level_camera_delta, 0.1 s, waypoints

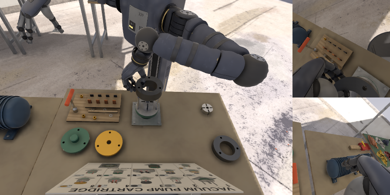R -355 314 566, 0 100 0, -70 0 -72, 96, tips 15 -12 123, 21 106 124, 4 106 125, -13 107 122, -28 104 102. L 1 465 477, 36 93 -9, 87 -37 -33, 21, tips 17 -33 124, 22 -69 126, 3 -68 126, -13 -59 120, -28 -62 109. Base. Camera 1490, 5 75 66, 100 -6 0

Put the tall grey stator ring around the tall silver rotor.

R501500501500500500500 L500501501499500499484t503462480i498526490m501513495r500502499 B500500500
